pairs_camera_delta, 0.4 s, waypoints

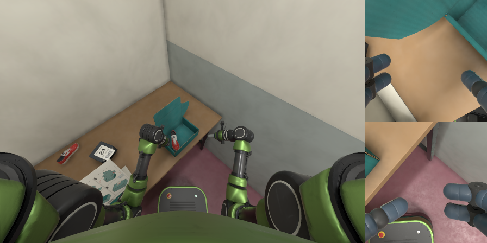R 228 97 828, 1 14 99, 100 -2 -1, 35, tips 0 -27 129, 12 25 131, -12 25 131. L -162 129 754, -41 26 88, 90 28 33, 78, tips 0 48 145, 12 -47 147, -12 -47 147. Base. Head 0 57. Camera 892, 0 -54 -84

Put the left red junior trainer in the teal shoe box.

R: position x=+0 y=+0 z=+0 rotation rx=+0.1 ry=+0.3 rz=+0.4 grip=+1 thumb thumb_x=+0 thumb_y=-1 thumb_z=+0 index index_x=+0 index_y=+0 index_z=+0 middle middle_x=+0 middle_y=+0 middle_z=+0 | L: position x=-130 y=-11 z=-3 rotation rx=+5.4 ry=-6.4 rz=+13.2 grip=+1 thumb thumb_x=+0 thumb_y=+0 thumb_z=+0 index index_x=+0 index_y=+0 index_z=+0 | base forward=+0 left=+0 turn_left=+0.0
